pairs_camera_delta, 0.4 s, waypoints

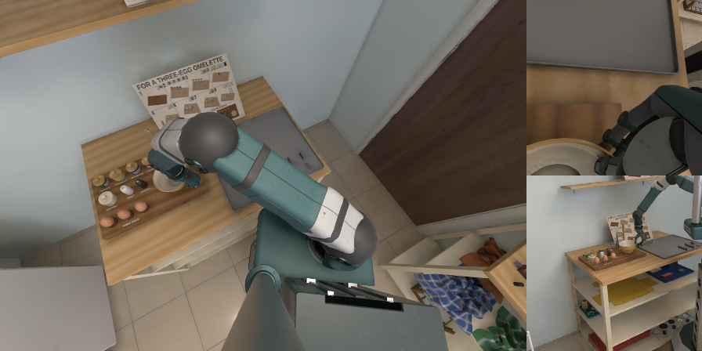R -321 24 824, -52 20 83, 81 42 41, 0, tips 16 38 123, 23 51 124, 4 50 124. Base. Camera 1727, 0 -39 -92

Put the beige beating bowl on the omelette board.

position x=+2 y=-2 z=+9 rotation rx=+0.0 ry=-0.7 rz=-1.0 thumb thumb_x=+1 thumb_y=+26 thumb_z=-13 index index_x=-4 index_y=-15 index_z=-8 middle middle_x=+1 middle_y=-9 middle_z=-5
